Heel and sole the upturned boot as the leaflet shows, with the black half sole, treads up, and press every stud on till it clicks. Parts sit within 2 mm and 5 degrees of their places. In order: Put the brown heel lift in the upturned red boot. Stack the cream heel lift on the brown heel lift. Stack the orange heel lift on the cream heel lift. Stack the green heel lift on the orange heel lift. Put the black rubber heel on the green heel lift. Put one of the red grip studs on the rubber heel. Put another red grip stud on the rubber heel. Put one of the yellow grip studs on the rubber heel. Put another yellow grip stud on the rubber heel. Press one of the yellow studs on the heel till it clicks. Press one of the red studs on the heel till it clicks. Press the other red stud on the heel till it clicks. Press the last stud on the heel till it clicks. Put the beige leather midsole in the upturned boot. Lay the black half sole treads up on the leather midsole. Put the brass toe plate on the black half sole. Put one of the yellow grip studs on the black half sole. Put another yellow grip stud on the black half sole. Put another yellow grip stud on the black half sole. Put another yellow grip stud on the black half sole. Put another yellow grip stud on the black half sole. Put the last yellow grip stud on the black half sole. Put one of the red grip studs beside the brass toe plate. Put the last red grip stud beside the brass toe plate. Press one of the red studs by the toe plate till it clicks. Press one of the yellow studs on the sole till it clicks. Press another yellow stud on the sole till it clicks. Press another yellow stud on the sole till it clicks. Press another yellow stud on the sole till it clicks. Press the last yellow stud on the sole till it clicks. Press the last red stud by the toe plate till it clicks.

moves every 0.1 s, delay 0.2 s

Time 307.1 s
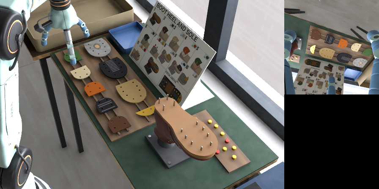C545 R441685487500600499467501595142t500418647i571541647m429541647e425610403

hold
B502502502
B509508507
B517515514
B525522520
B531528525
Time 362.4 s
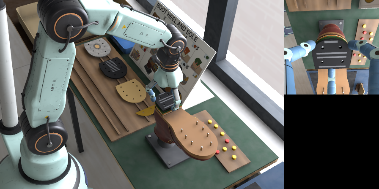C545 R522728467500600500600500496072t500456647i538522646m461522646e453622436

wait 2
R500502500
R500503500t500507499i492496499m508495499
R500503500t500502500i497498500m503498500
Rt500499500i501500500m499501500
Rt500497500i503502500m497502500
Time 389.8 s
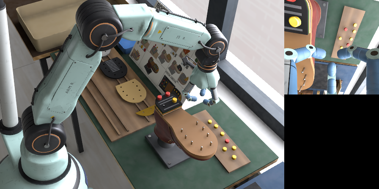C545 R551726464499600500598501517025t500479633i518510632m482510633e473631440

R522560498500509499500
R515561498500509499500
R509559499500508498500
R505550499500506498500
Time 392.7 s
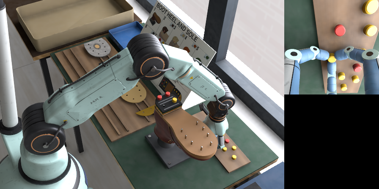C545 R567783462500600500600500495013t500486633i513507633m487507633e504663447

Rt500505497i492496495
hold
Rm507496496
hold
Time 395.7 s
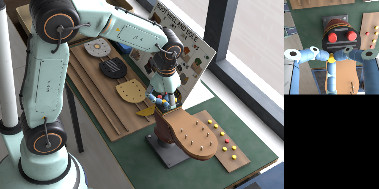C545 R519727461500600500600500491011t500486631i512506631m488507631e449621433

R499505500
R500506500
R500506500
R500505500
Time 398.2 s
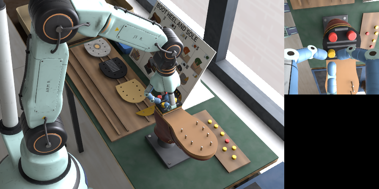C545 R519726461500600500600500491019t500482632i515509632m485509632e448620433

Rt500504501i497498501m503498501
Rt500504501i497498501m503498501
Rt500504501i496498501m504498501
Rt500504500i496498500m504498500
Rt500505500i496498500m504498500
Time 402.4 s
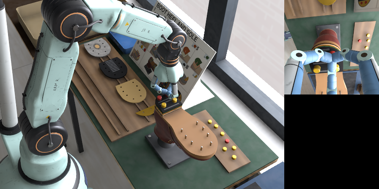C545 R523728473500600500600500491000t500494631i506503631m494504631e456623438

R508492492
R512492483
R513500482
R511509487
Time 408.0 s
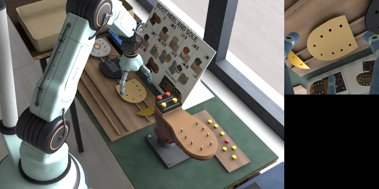C545 R491766528500600500549500587133t500425647i565537647m435538647e463641473

hold
R500509500
R500518500499500499500
R500523500
R500523501
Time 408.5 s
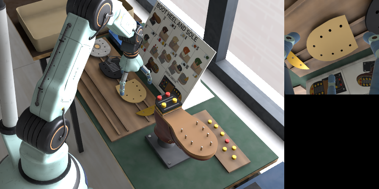C545 R491767528500600500549500587133t500425647i565537647m435538647e464642474

R500520500
R500515500
R499508500
hold
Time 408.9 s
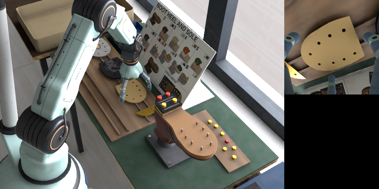C545 R491777528501600499549500587133t500425647i565537647m435538647e466647479

R500500500
Rt500505500i497498500m503498500
hold
Rm503498500
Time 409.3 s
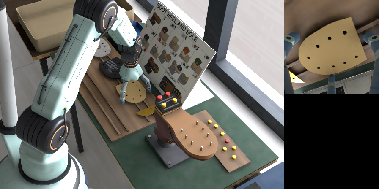C545 R491779528501600499549500587133t500425647i565537647m436538647e467648480

Rt500502500i497499500m503498500
Rt500502500i497499500m503498500
Rt500502500
Rt500502500i497498500m503498500
Rt500503500m499500500
Rt500499500i501500500m500500499
Rt500503501i496498501m505497501
Rt500506501i491495501m511494501
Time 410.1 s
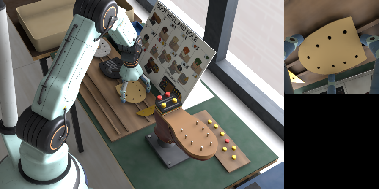C545 R491779528501600499549500587120t500432647i559534647m440534647e467648479

Rt500510501i488493501m513493502
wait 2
R500490500m511493501
R500478500
R498464499
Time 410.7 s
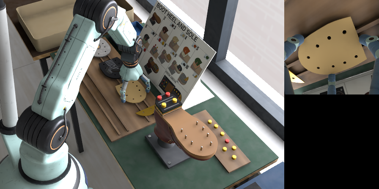C545 R491778528501600499549500587117t500433647i557533647m443534647e467648479

R497452497
R498444494
R500440490
R504441483
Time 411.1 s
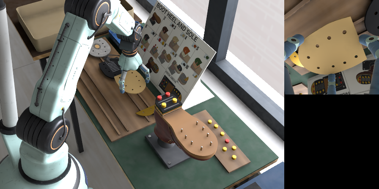C545 R490761528501600500549500587117t500433647i557533647m443534647e462640472

R509444476
R514451468
R520457460m510492501
R525465454
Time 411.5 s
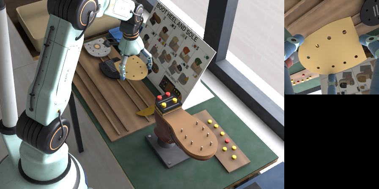C545 R492736520501600500549499587117t500433647i557533647m443534647e456629457

R528472450
R529480448
R531484446
R531489446
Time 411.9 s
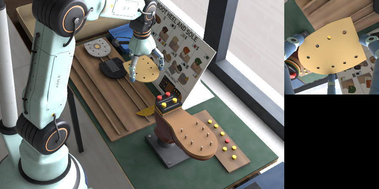C545 R503722500500600500549499587117t500433647i557533647m442533647e451622442

R532492445
R533494445
R533496446
R533498445
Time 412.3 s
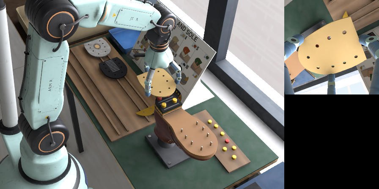C545 R516717476500600501549499587117t500433647i557533647m442533647e447620434

R533500444
R534503444
R533505445
R531507449
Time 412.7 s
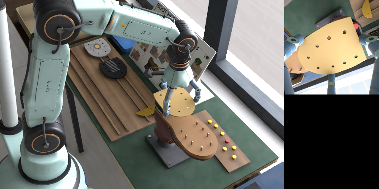C545 R530716453500600501549499587117t500433647i557533647m442533647e450621433

R527510454
R520513465
R513513479
R506509490
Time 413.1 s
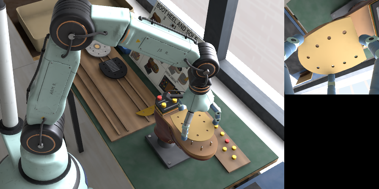C545 R542719432500600501549499587117t500433647i557533647m442533647e460624431

R502504497
hold
hold
R500502500
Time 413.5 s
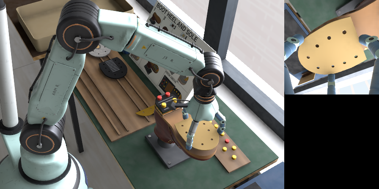C545 R544722428500600500549500587117t500433647i557533647m442533647e464625430

R500504500
R500505500
R500506500
R500507500
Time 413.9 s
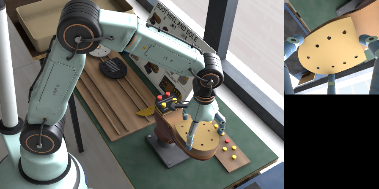C545 R544723428500600500549500587117t500433647i557533647m442533647e464625430

R500507500i491493501
hold
hold
hold
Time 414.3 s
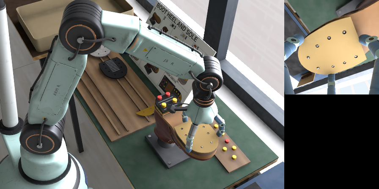C545 R544726428500600500549500587117t500433647i557533647m442533647e465626430

R500503500
R500506500t500507501i493496501m508495501
Rt500502500i498499500m503498500
R500501500t500499500i501501500m499501500
Rt500497500i503501500m497501500
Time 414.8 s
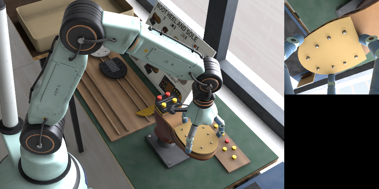C545 R544727428500600500549500587117t500433647i557532647m442533647e466626430

Rt500495500i504502500m496502500
hold
Ri502502500m498502500
hold
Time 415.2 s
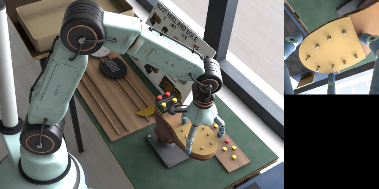C545 R544728428500600500549500587124t500429647i560534647m439534647e466626430

Ri501502500m499501500
hold
R500499500t500498500i503502500m498501500
R500490500
R499481502t500499500
R494479509
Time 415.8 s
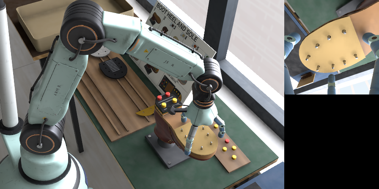C545 R544727428500600500549500587132t500425647i564537647m436537647e466626430

R488482520
R479488535
R472493548
R468498554
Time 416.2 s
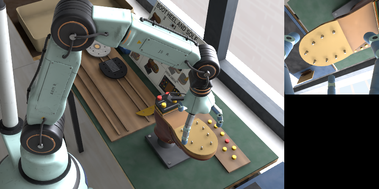C545 R541719435501600500550500587134t500425647i565538647m435537647e461624431

R466502557
R466506558
R466508558
R466511558
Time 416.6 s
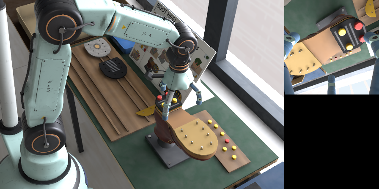C545 R527718458501600499550501587134t500425647i565538647m435537647e451621433

R467512558
R466513558
R467514558
R468515557
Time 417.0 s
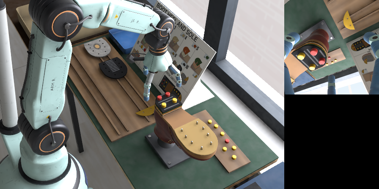C545 R512723483501600498550501587134t500425647i565538647m435537647e449621436

R467517557
R468518557
R468519558
R469521557
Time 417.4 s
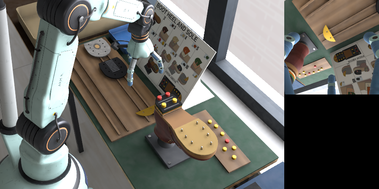C545 R498730508501600498549501587134t500425647i565538647m435537647e453624445

R469522557
R469524557
R470526555
R471530555
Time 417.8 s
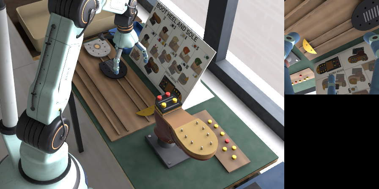C545 R485738532501600498549501587134t500425647i565538647m435537647e455630461

R474533553
R477537548
R482539540
R490536526
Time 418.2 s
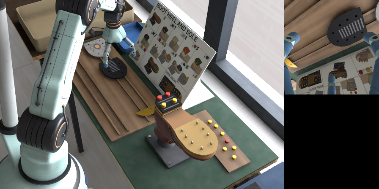C545 R474749552501600498549501587134t500425647i565538647m435537647e454643481

R496528512
R500516504
hold
hold
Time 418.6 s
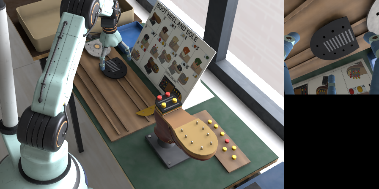C545 R469765564501600499549501587134t500425647i565538647m435537647e453655493

hold
R501509502501500501500
R502519503
R503524503501500501500
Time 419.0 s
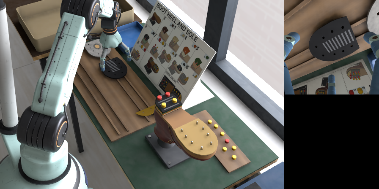C545 R469765564501600499549500587134t500425647i565538647m435537647e453655493

R502524502
R501521501
R500517500
R500509500
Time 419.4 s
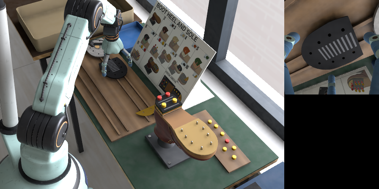C545 R470776565499600500549500587134t500425647i565538647m435537647e455660496

hold
hold
Rt500506500i496498500m504498500
hold
Rm504498500
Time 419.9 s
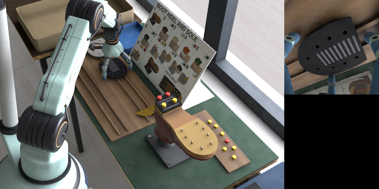C545 R470779565499600501549500587134t500425647i565538647m435537647e455663498

Rt500502500i497498500m504498500
Rt500501500i497498500m504498500
Rt500501500m504498500
Rt500503500i497498500m499500500
Rt500499500i497498500m499500500
Rt500501500i499499500m503498500
Rt500504501i495497501m509495501
Rt500509501i490494501m513492501
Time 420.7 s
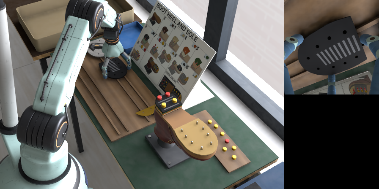C545 R470779565499600501549500587120t500431647i558534647m440534647e455663498

Rt500510501i487493501m513492501
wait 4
R500489499
R500476497
R502461489
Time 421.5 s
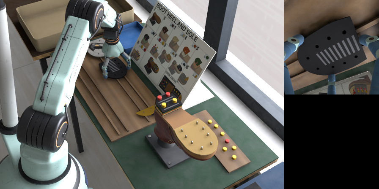C545 R470779565499600500549500587116t500433647i557533647m443533646e455663498

R505450480
R511447469
R516450461
R520454456
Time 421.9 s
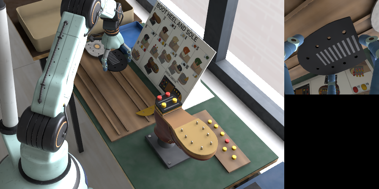C545 R471761559500600501549499587116t500433647i557533647m443533646e454652490

R523458451
R526462448
R527466447
R528470446
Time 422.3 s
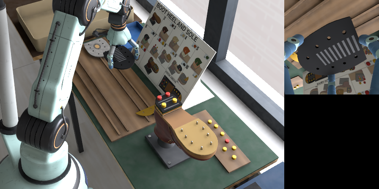C545 R480741540499600502549499587116t500433647i557533647m443533646e455636471

R530472444
R531475443
R532478444
R532481444
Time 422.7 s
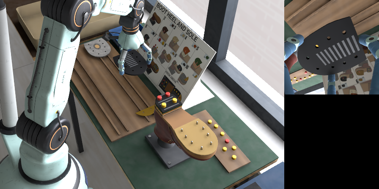C545 R493729516499600502549499587116t500433647i557533647m443533646e453626451

R533482443
R534484442
R534486442499501499500
R535489442i489494501m513494501
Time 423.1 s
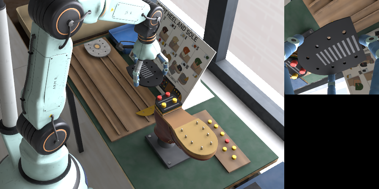C545 R506720492499600502549499587116t500433647i557533647m443533646e449621438

R535490442498500499500
R535493442
R536495441
R537499440
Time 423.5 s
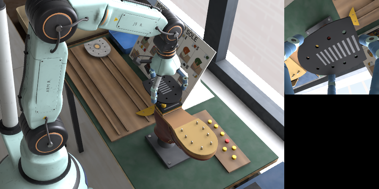C545 R521715467499600502550499587116t500433647i557533647m443533646e447620433

R536502442
R534507445
R531512451
R522516465
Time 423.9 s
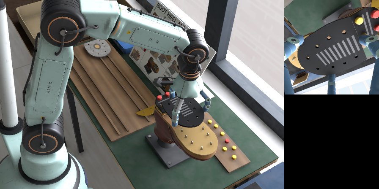C545 R536715442499600502550499587116t500433647i557533647m443533646e454622432

R513518479
R506511491
R502504497
hold
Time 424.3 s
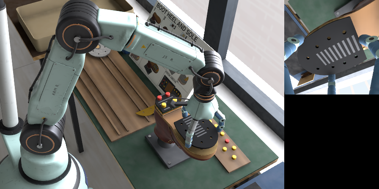C545 R544722429499600501550499587116t500433647i557533647m443533646e463625430

hold
R501501500499501499500
R501503500
R500505500
R500506500
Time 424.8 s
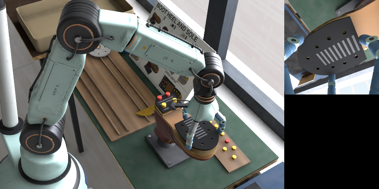C545 R544723428500600500550500586116t500433647i557533647m443533646e464625430

R500506500
R500506500
R500504500
hold
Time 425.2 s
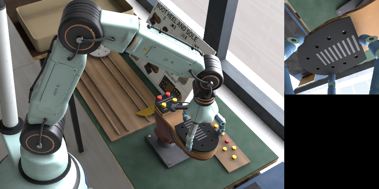C545 R544725428500600500551500586116t500433647i557533647m443533646e465625430

Rt501508501m512492502
hold
hold
R500501500
R501502500t501506501i492496501m509495501
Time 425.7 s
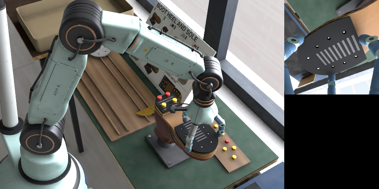C545 R544726428500600500550500586116t500433647i557532647m443533647e465626430

R501502500t500502500i497499500m503498500
Rt500499500i501501500m499501500
Rt500497500i503502500m497502500
Rt500496500i504503500m496502500
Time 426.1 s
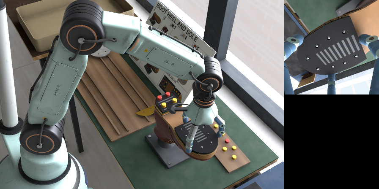C545 R544727428500600500550500586117t500432647i558532647m443533647e466626430

Ri503502500
Rm498501500
Ri501501500
R500499500t500509500i495498500m504498500
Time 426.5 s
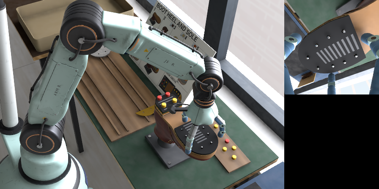C545 R545727428500600500551500586126t500428647i562535647m439535647e466626430

R499490501t500514500i490495500m509495500
R498481503i490494500m509495500
R494477511t500495500i490494500m509495500
R488478522500502500500i490494500m509495500
R479482537500504501500i490494500m510495500
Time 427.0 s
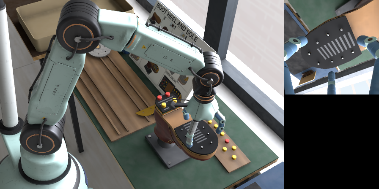C545 R544721430500600500551500586105t500440647i553530647m447531647e464625430

R472487549500505501500i490494500m510495500
R469494556500506500500i490494496m510494498
R469499558501507500500i490494492m510494494
R468504558501507501500i491495491m510494490
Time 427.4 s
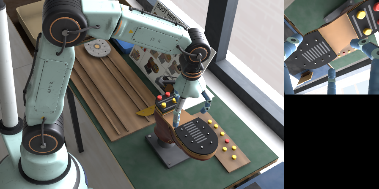C545 R536715444500600499555501584097t500430647i543525647m456526647e455622432

R468508557501507501500t500513500i496498499m502498501
R469513556501508501500i498499497m501499498
R469518555502508501500t500520500m502499497
R470526553502507500500t500515500
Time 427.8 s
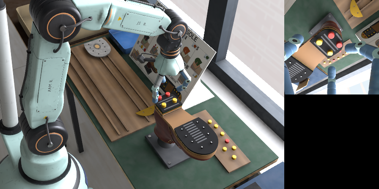C545 R521717472501600499564501577077t500436647i532518640m466519642e449621434

R472534549501507500500t500513500
R478543539501507501500t500512494
R483552529501507501500t500511490
R489559516501507501500t500504499i496498499m503498499
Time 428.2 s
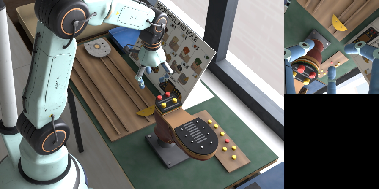C545 R508729493501600499572500569062t500454647i531518637m470518637e452623440

R494563507502507500500t500499501i500500499m499500500
R498563499501506500500t500502497m499500500
R501557495501505500500t500504497i498499499m502499499
R502545494t500502497i501501501m499501500
